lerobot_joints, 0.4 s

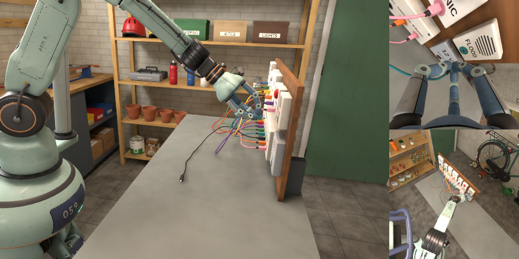R joints -28 15 108 96 -26 -19, 589 203 248, 78 -4 -62, 28 -88 39, 5, tips 0 -13 146, 4 2 145, -12 7 145. Torso joints 291. Base. Camera 563 -560 477, -19 91 -36, 98 21 3
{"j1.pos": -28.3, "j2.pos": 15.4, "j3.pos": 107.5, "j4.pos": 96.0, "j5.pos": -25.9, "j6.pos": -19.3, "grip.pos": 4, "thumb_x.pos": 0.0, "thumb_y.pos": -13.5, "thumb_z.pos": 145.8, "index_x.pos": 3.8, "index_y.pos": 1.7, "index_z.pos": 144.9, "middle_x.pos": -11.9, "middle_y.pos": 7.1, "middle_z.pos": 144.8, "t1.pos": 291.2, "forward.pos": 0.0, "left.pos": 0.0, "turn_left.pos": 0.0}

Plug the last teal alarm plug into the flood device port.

{"j1.pos": -28.0, "j2.pos": 15.7, "j3.pos": 107.4, "j4.pos": 95.0, "j5.pos": -25.3, "j6.pos": -18.8, "grip.pos": 0, "thumb_x.pos": -1.0, "thumb_y.pos": -8.0, "thumb_z.pos": 143.3, "index_x.pos": 3.4, "index_y.pos": 1.1, "index_z.pos": 144.8, "middle_x.pos": -6.9, "middle_y.pos": 1.1, "middle_z.pos": 141.8, "t1.pos": 291.2, "forward.pos": 0.0, "left.pos": 0.0, "turn_left.pos": 0.0}
